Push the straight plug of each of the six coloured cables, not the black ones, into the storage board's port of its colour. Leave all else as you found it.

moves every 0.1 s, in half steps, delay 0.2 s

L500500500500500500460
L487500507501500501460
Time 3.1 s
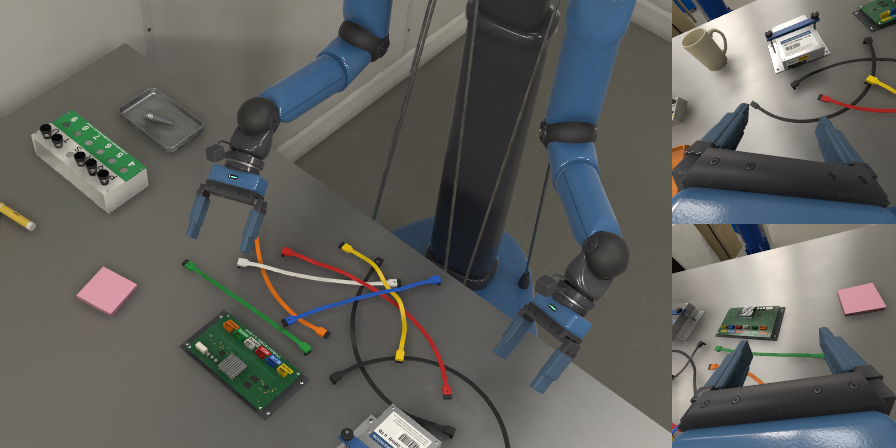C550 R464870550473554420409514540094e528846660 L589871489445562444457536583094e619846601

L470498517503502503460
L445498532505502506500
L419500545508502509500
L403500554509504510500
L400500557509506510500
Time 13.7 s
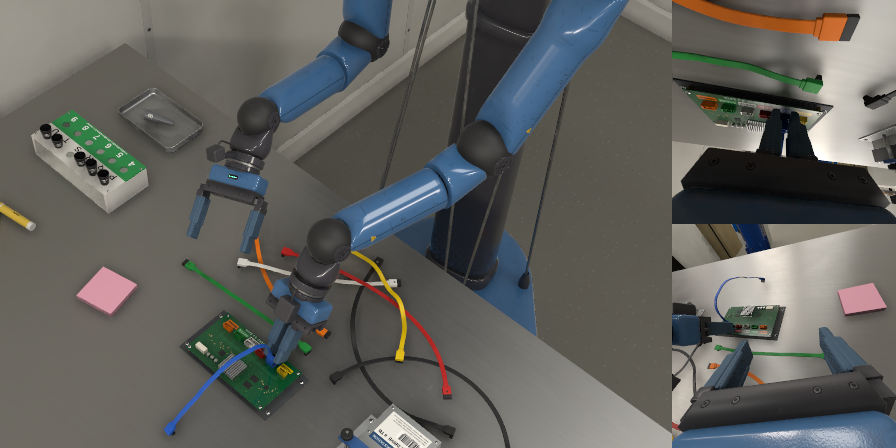C550 R466871551476556421407511536094e528846661 L491887505463583459574499433016e579831575

R593500553524422508460 L541432541507494507500
R602502558517410506460 L544420530530478524500
R605504558507406505465 L545412513554460540509
R605512558494406500500 L541410503569452545500
R598522556485410495500 L537414499577450546500
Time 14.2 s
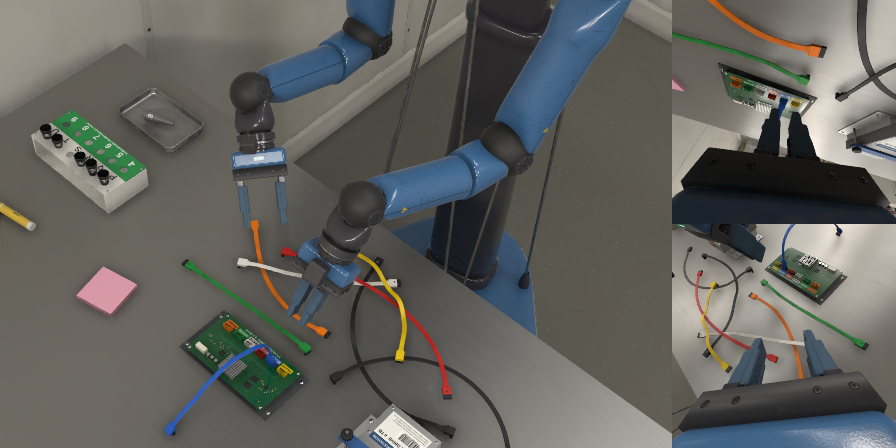C550 R490871565526568432406502466043e529846662 L502867514454583470582527449016e590838580

R580538546485428492500 L537414499582450541500
R558552533488448490500 L538412500585450536500
R535546520492466491500 L537412499588454530500
R517532512497482494500 L537412499592458526500
R508518506500492497500 L537412499597462522500
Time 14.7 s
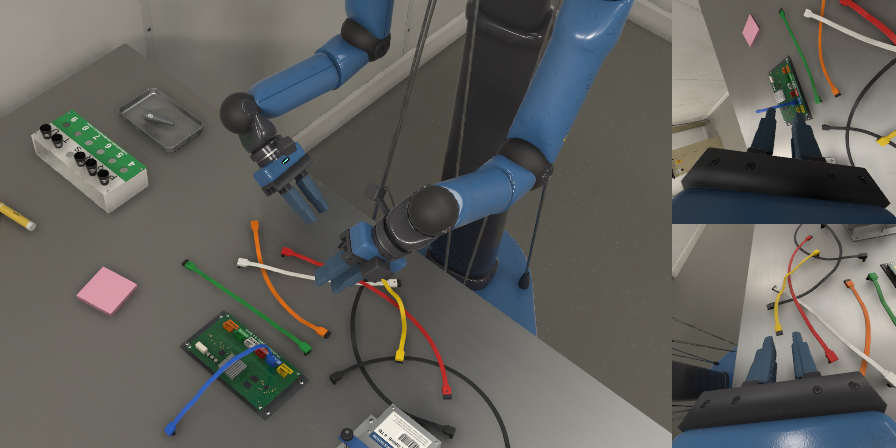C550 R509882576566558452441499419025e528846661 L513843514430571503569567528025e596836570

L537412499598466518500
L537412499601470513500
L537414499600476508500
L534420499592484505500
L528432498579490503500
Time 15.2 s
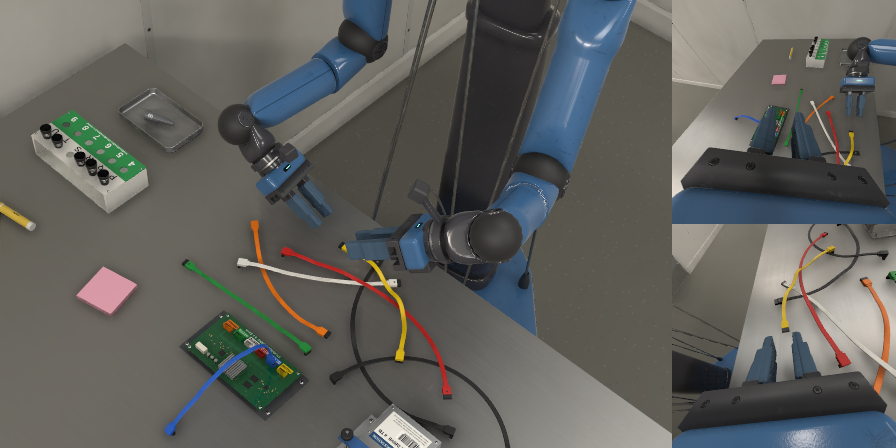C550 R511884577568557454444500417025e527846660 L523818514414540532541515590025e601832560

L520452498558494501500
L513470499537498501500
L506486500518500502500
L501494501
hold
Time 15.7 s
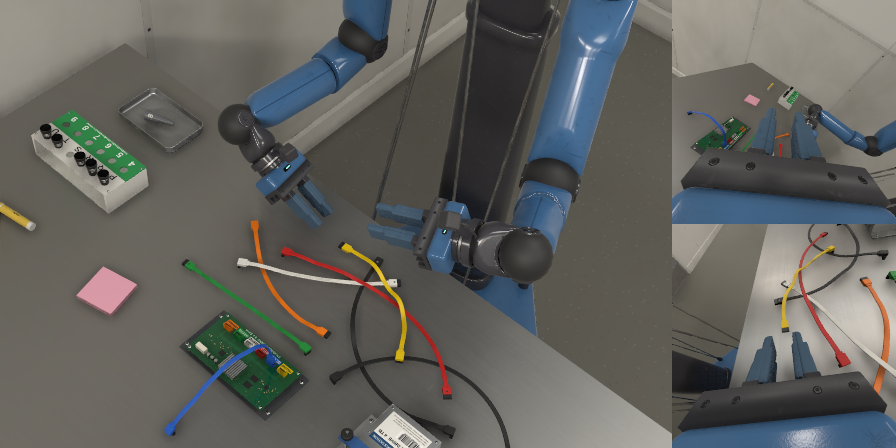C550 R510884577568557454444500417025e527846660 L528807514412521543537473589025e603831556

hold
hold
R515506489
R531512477
R541516470
R545518469500498500500
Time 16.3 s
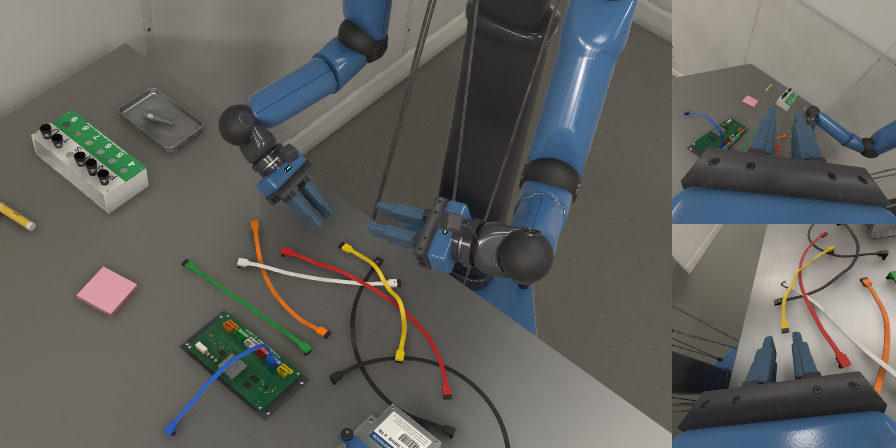C550 R512885576568557454444500417025e527846660 L528806514412520543537472589025e603831556

R535522476
R519524485
R507518493
R501510499499500501475
R500504500
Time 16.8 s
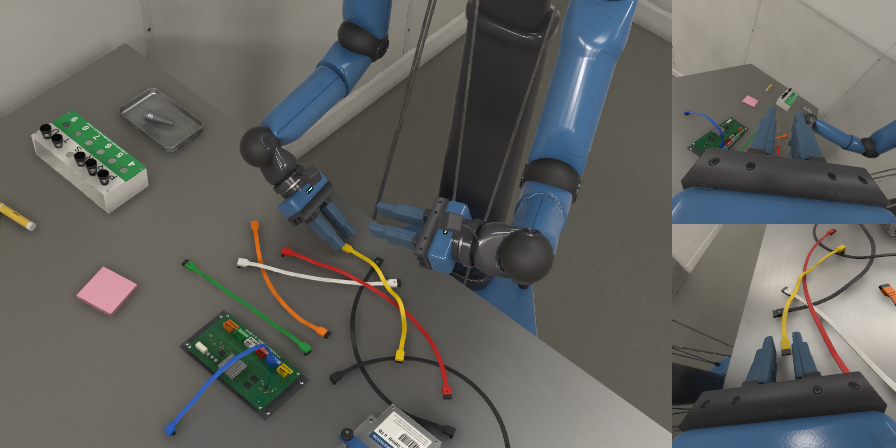C550 R522891569569557455445500417025e527846660 L528806514412520543537472589025e603831556

hold
hold
hold
hold
R500496500
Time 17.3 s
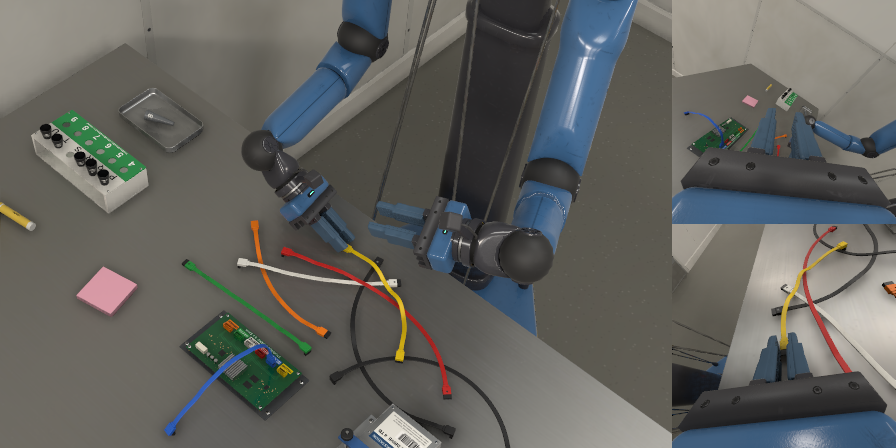C550 R522892569568557455445499416014e527846660 L528806514412520543537472589025e603831556

R500478500
R500456494
R499428482493496501500
R496408469487490504500
R495398459483488505500
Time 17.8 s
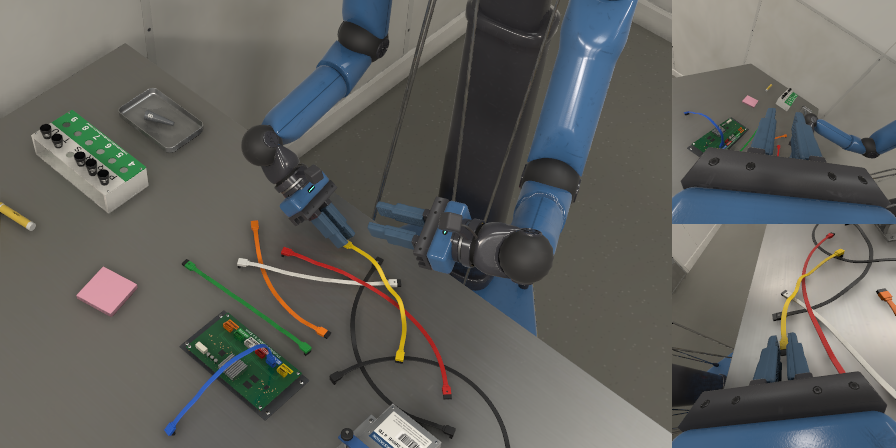C550 R522887568568558454445499417013e527846660 L528806514412520543537472589025e603831556

R495394450477486505500
R492394442473484506500
R491400435470482509500
R490408425466480510500
R489414417461478511500
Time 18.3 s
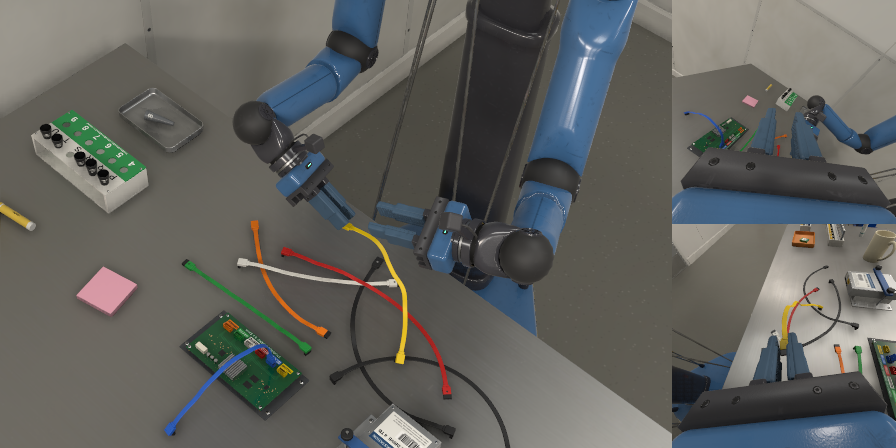C550 R520859556570553452455480413013e521845650 L528806514412520543537472589025e603831556

R486418415456478514500
R486422415450478516500
R483428426437474520500
R482438443423472525500
R481458471415474526500
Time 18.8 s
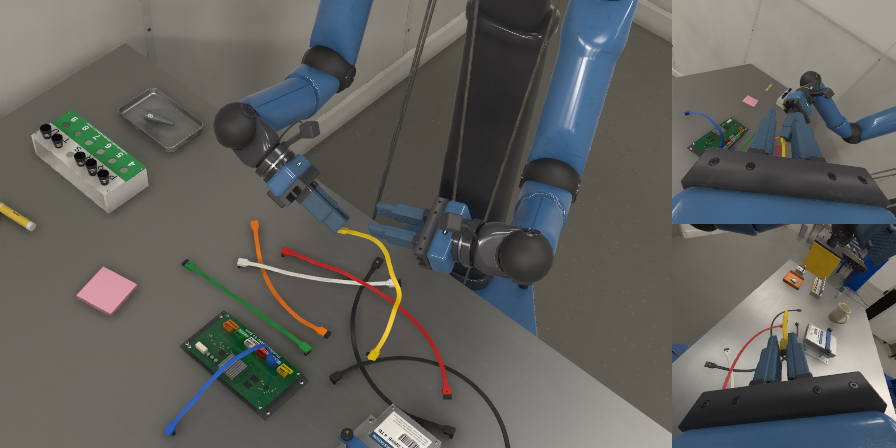C550 R517835533575542449479442421013e510838628 L528806514412520543537472589025e603831556

R480476496413476529500
R481488512411480533500
R484494518411484533500
R484496518410488532500
R484496518408492533500 L499502501
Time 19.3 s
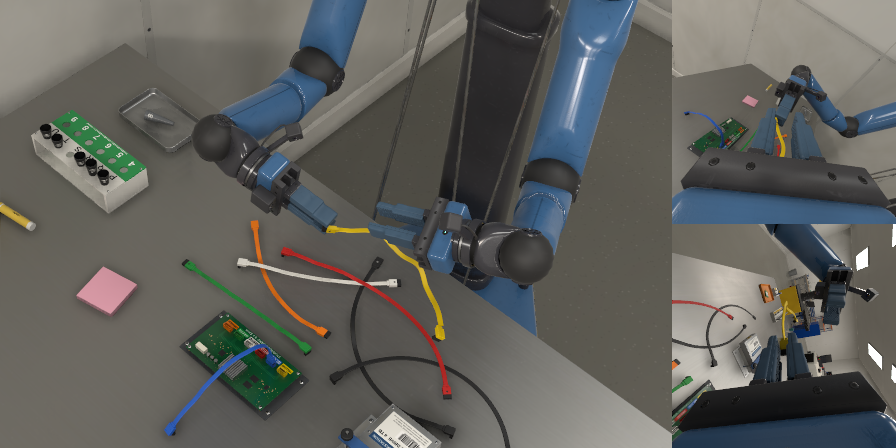C550 R512825527581517443518402496013e505835626 L528806514412520543537472589025e603831556

R482494516409498535500 L488510511500502500500
R482494516414502533500 L475518523497506500500
R485496516421504529500 L462526532497510500500
R488496514433506524500 L455532539497514497500
R493498510453506517500 L453532538497516494500
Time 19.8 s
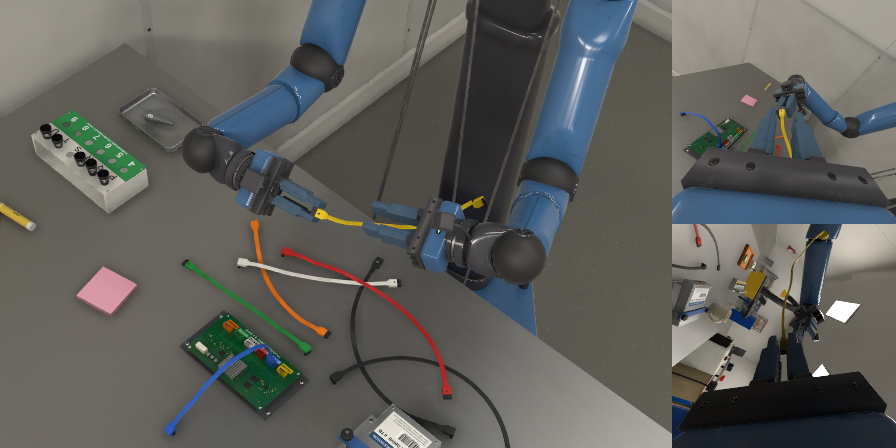C550 R507823531582494442541435564013e505837629 L525809516413520545539473588025e602831557

R494498505471506510500 L461526531497516494500
R497498503486504505500 L472520523497514494500
L482512516499510496500
L491506508500506497500
hold
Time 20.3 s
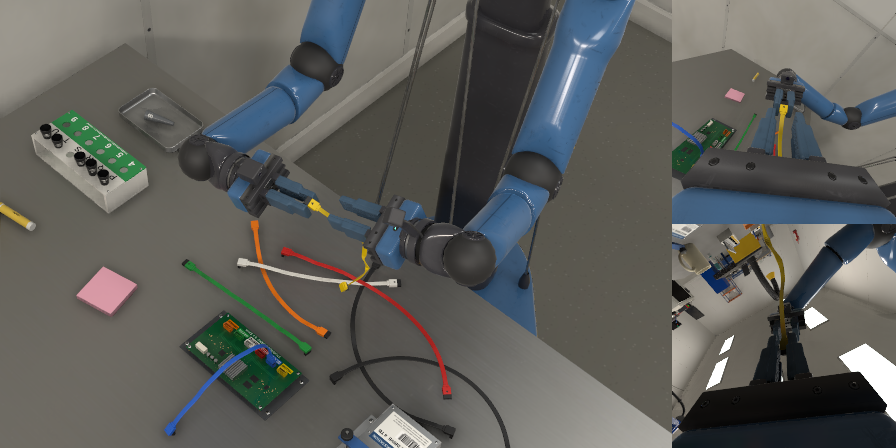C550 R505823533580482443551472581013e505837631 L513817525421525556550473582025e595830558

hold
hold
hold
hold
hold
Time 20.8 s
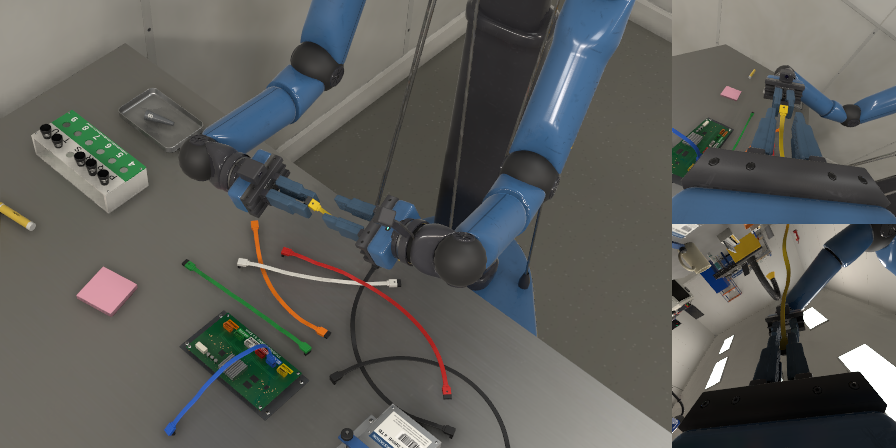C550 R505823533580482443551472581013e505837631 L512817526423526558552472581025e594829558

hold
L497500503
L487504512505496506500
L474510522508494512500
L471512524507494510500
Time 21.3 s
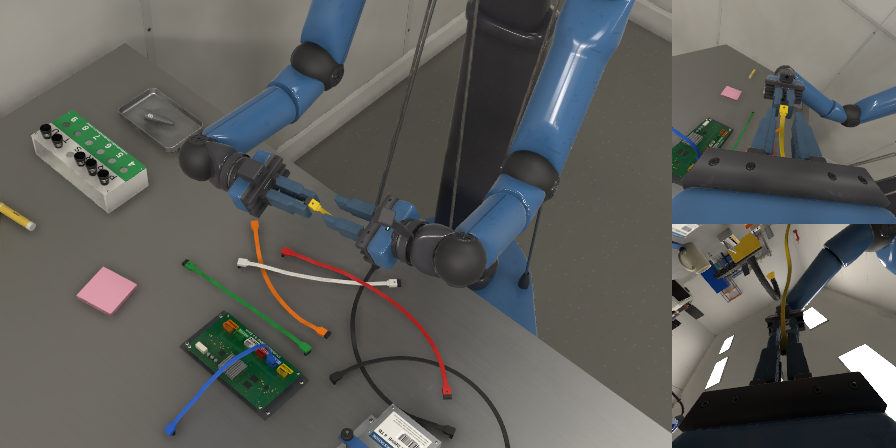C550 R505823533580483443551472581013e505837631 L512817527422525558551472581025e594830559

L474508522507496507500
L481504515
L488502508500500500475
L496502504
hold
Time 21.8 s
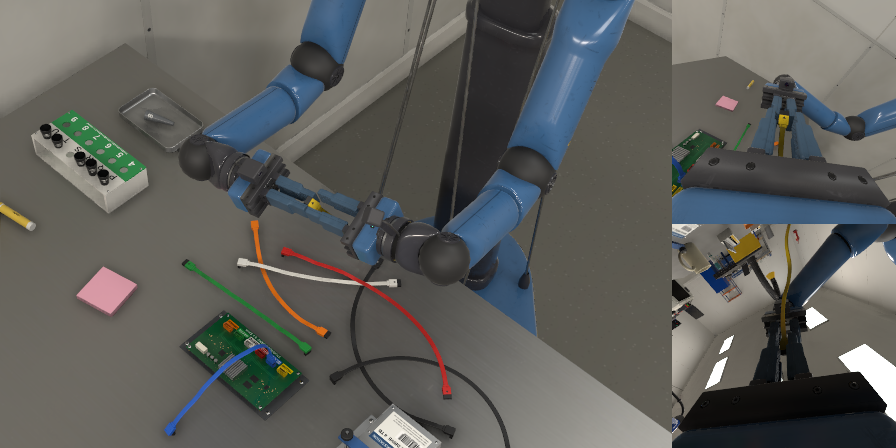C550 R505823533580483443551472581013e505837631 L505820532419517556550471581025e594832564

hold
hold
hold
R500500500499500501511
hold
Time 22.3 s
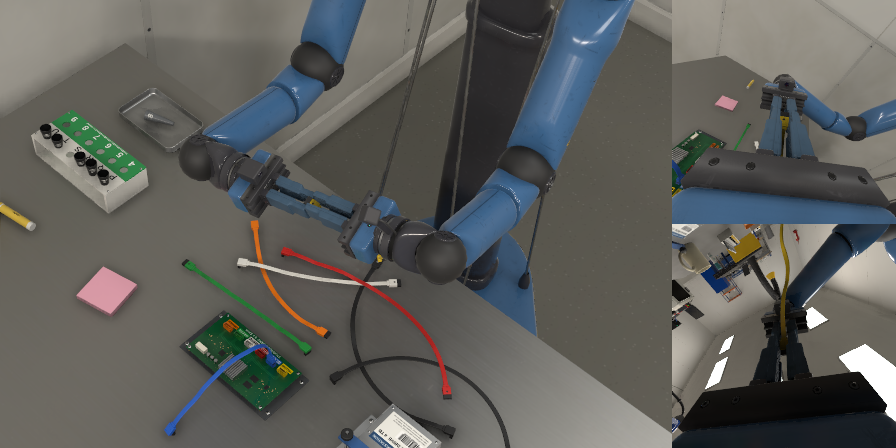C550 R505823533580483443551472581013e505837631 L505820532419517556550471581013e594832564

hold
hold
L500498500
hold
R497500503 L503500497499500501500
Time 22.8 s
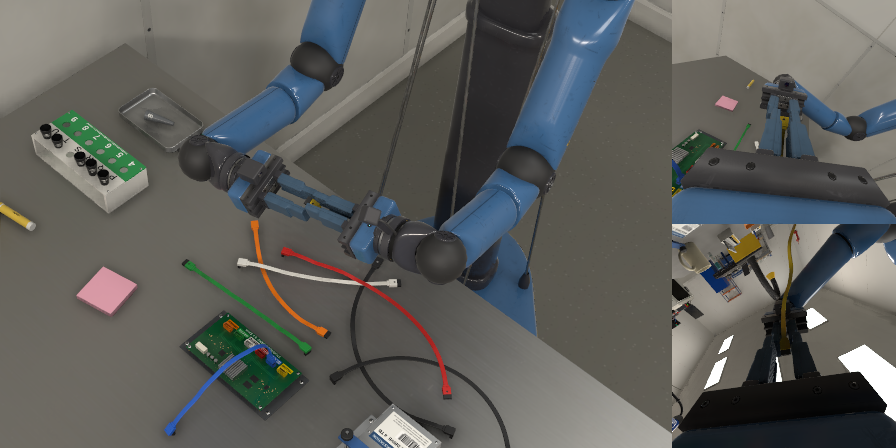C550 R505823533580483443552473581024e505837630 L505820532419517556550471581013e594832564

R481502515 L513500488493500501500
R463506528507500499500 L522502480483500502500
R456510532532500490500 L512514475456502505500
R461510528560502480500 L497528473429506506500
R474506519579506471500 L490534471412510505500
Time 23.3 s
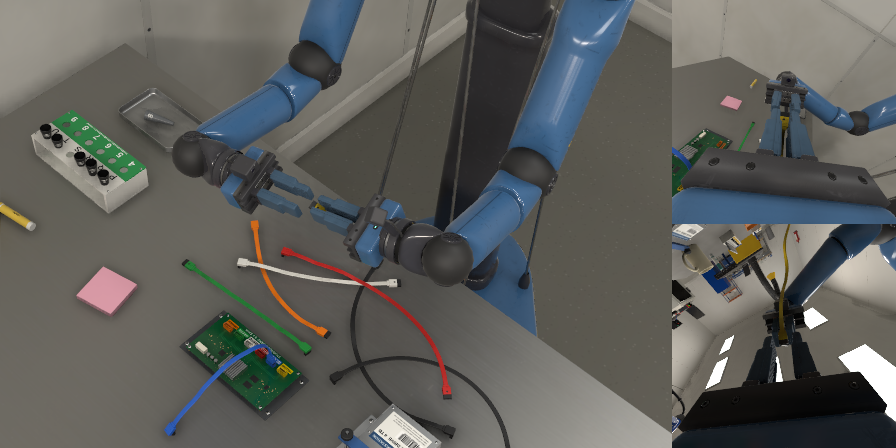C550 R501824536580484443552471581024e504837632 L507820529419520555551477583013e595832563

R487504509588512465500 L490536471407514502500
R493504507589518461500 L490538471405520498500
R494504505588526460500 L490540468405526495500
R494504505585534457500 L488540470407530491500
R493502507580540454500 L488538470410532488500
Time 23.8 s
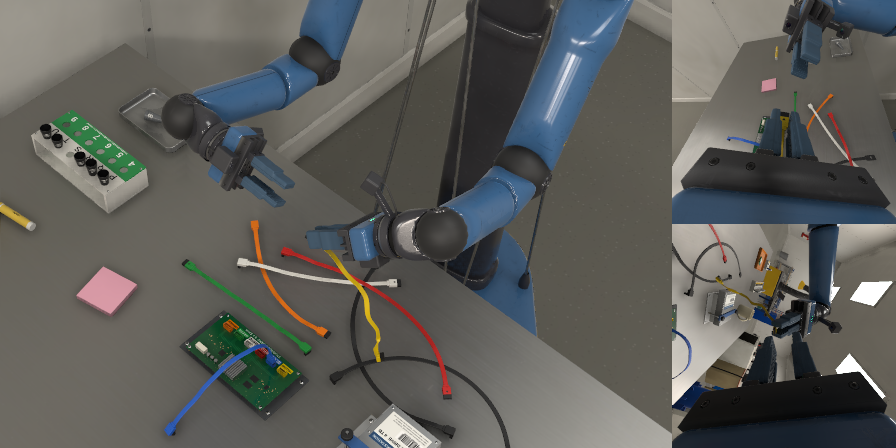C550 R494826541572512432536410522024e505839637 L505831520425558530562549561013e590831563

R491502505573546452500 L488540470413536482500
R491504505568552450500 L488540470413540477500
R493504504563558447500 L488540470416542471500
R494504505559562446500 L490540468419542466500
R493502507552566444500 L489552467422542460500
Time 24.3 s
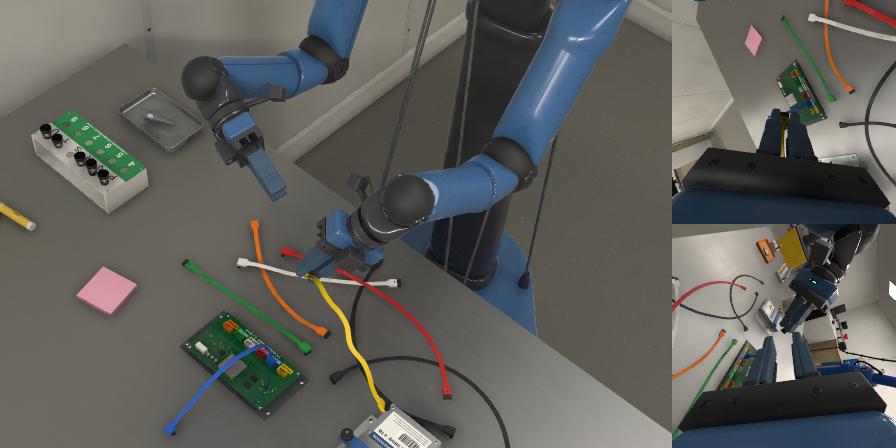C550 R491827542551538423485416449024e510841641 L502842512441581493580557483013e585831568

R491504505543572444500 L486564470429540459500
R491504505535576443500 L485580475450530470500
R493502507528576444500 L487594480470518482500
R494502505519568450500 L489598485486508491500
R496504504513560455500 L492594488
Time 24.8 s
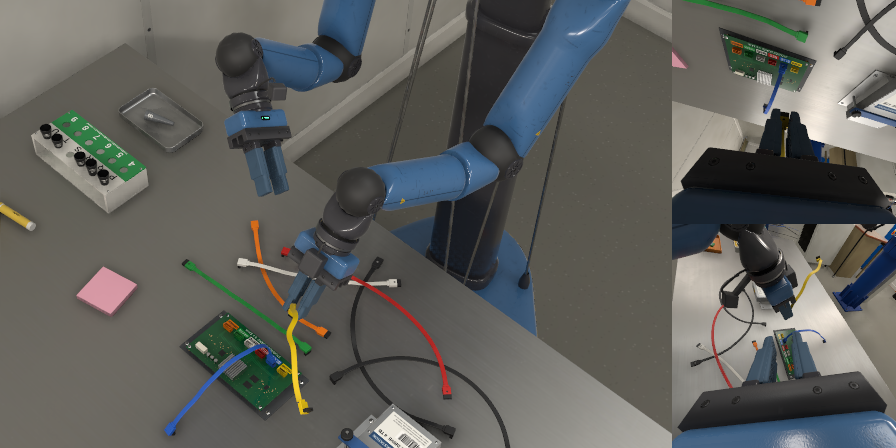C550 R489828544524553418421462452024e515843644 L498858504460583461577507436013e582832574

R496502501507544469500 L491578490
R499500501502528482500 L492558491
R499502501502514490500 L495542494
L496530496
R500498500 L497516497
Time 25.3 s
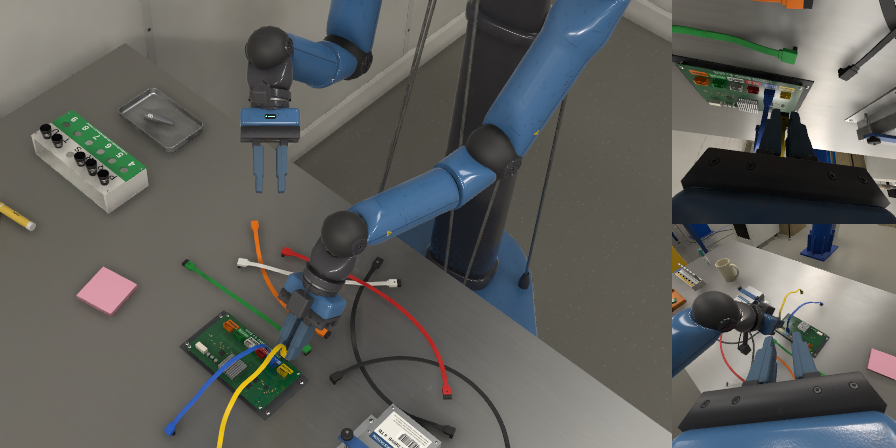C550 R488829545503557418400498495024e519844647 L495880500462582457574499433013e581832574

hold
hold
hold
hold
hold
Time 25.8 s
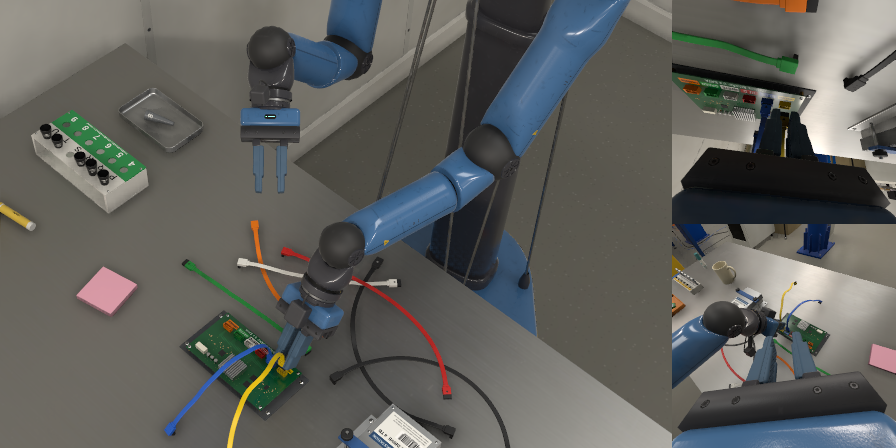C550 R488829545502558418400499497024e519844647 L495884499462582457575500433013e580831573

hold
hold
hold
hold
hold
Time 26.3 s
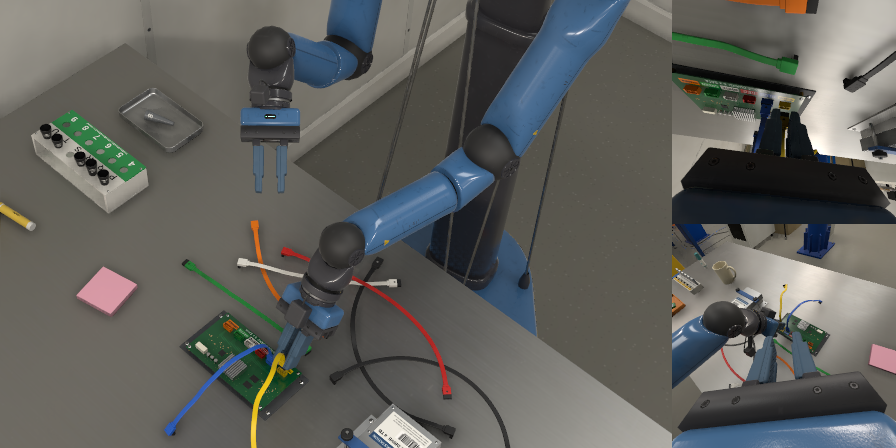C550 R488829545502558418400499497024e519844647 L495885499462582457575500433013e580831573

hold
hold
L500500500
L499504501500502500500
L499510501
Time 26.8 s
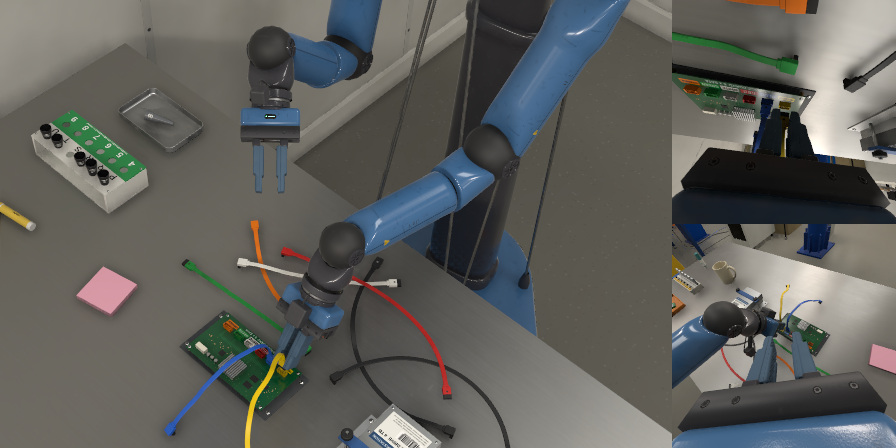C550 R488829545502558418400499497024e519844647 L495885499462582457575500433013e580831573

L500510500
L500508500
L500510500
L501514501
L501518501
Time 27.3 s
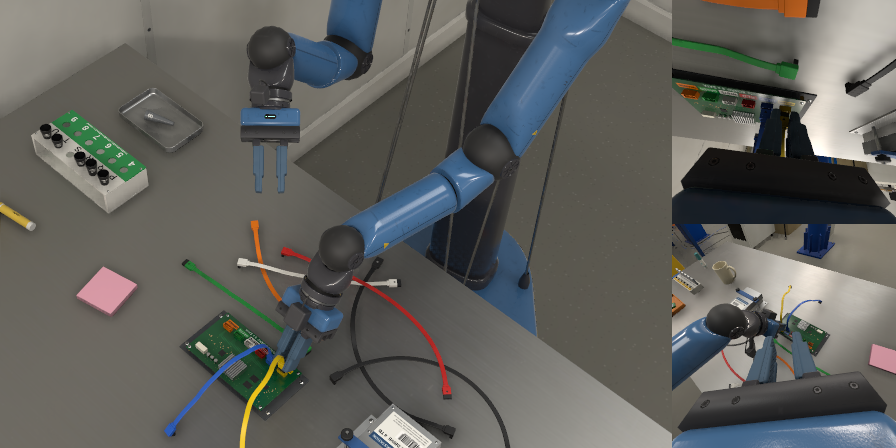C550 R488829545502558418400499497024e519844647 L495887499462582458574500433013e580831573

L503526503
L503530503
L503532503
L504528504
L504526504
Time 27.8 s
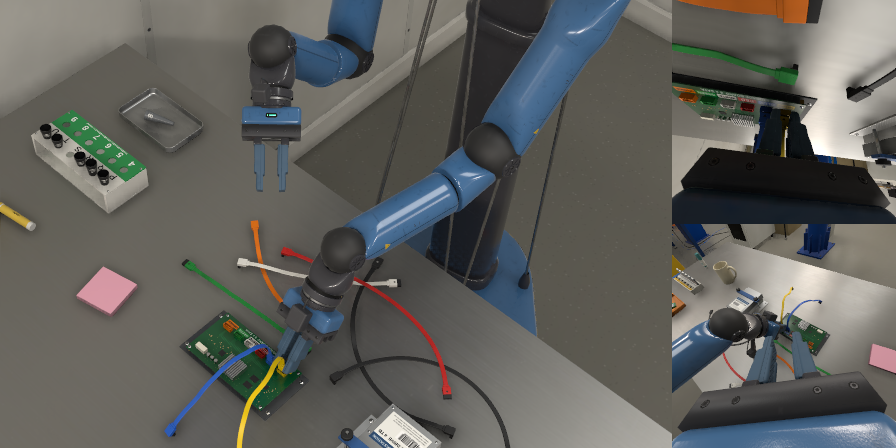C550 R488829545502557418400499497024e519844647 L495888499460581456574500433013e580831573

L503518503
L501510501
hold
hold
hold
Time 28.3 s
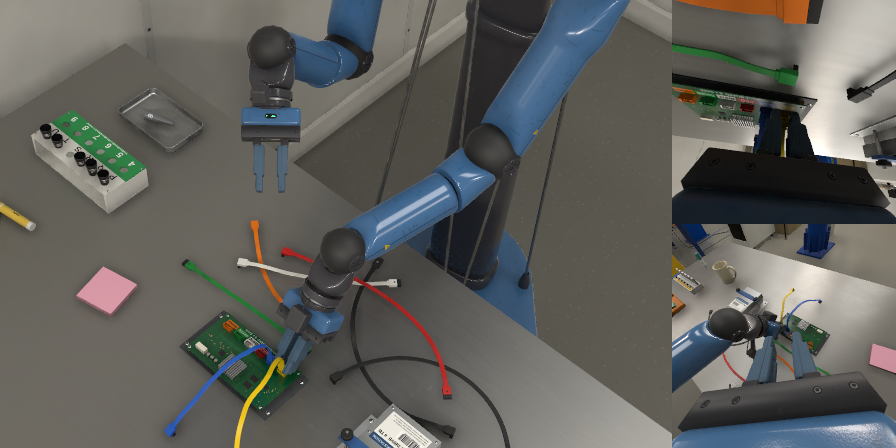C550 R488829545502558418400499497024e519844647 L494888499461581457574500433013e580831573

L501508501
hold
hold
hold
hold
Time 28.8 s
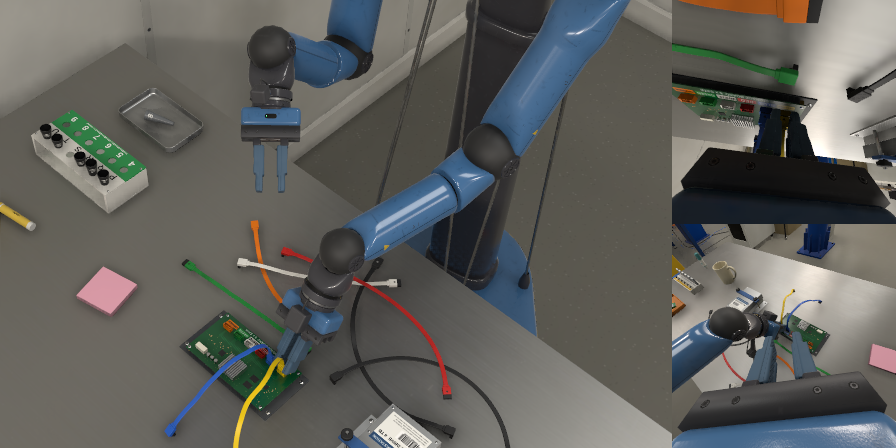C550 R488829545502558418400499497024e519844647 L494888499461581457574500433013e580831573

hold
hold
hold
hold
hold
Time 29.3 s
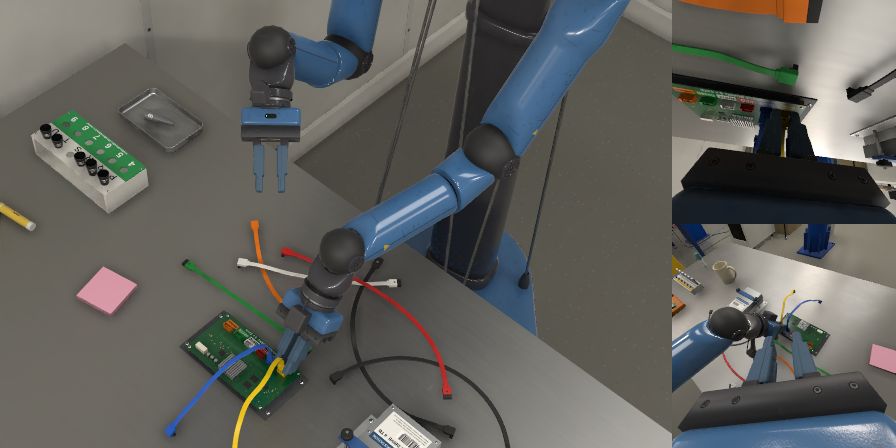C550 R488829545502558418400499497024e519844647 L494888499461581457574500433013e580831573

hold
hold
hold
hold
hold
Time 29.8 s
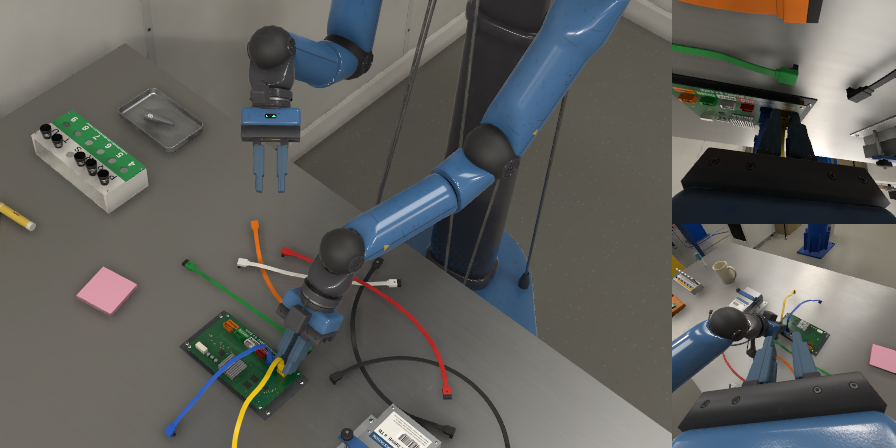C550 R488829545502558418400499497024e519844647 L494888499461581457574500433013e580831573

hold
hold
hold
hold
hold
hold
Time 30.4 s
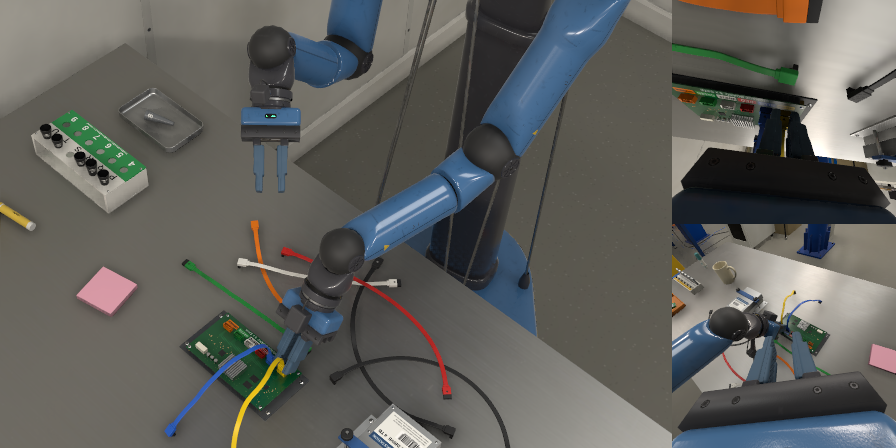C550 R488829545502558418400499497024e519844647 L494888499461581457574500433013e580831573

L501502501500500500500
L500496500
hold
hold
L500498500
L500498500499500501510
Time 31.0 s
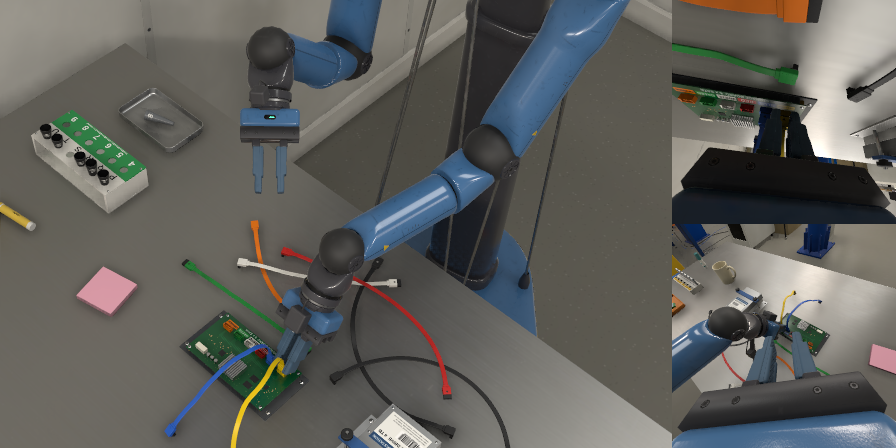C550 R487829544502558418400499497024e519844647 L494888499461582457574500433013e580831573

L500500500499500501503
R497500503500502500500 L501496501
R484500512500506500500 L511484512
R467500523501510499500 L520468525
R442498537501516499500 L531450537
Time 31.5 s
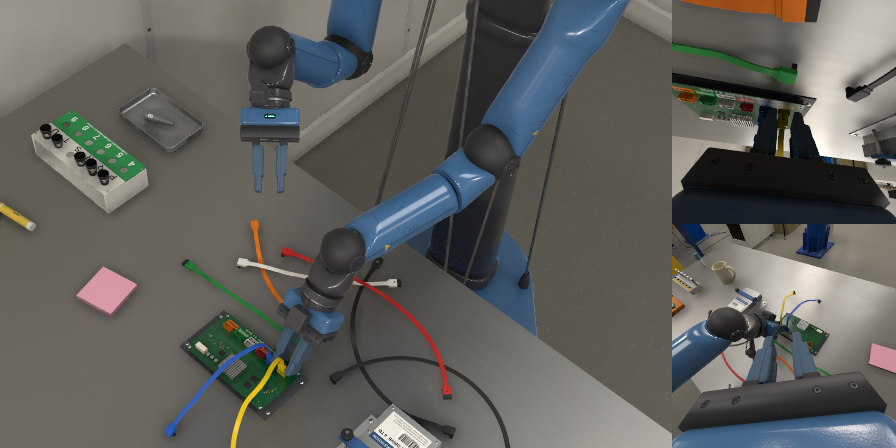C550 R486829545501558418400499499024e519844647 L495887500461581457574500433016e582832574

R422498551503522500500 L542442540496506496500
R413500556503524500500 L560454529480526475500
R410500556501524501500 L576472514464548455509
R410500556499526501500 L581486502456560443500
R413500553499526501500 L579494497456562437500
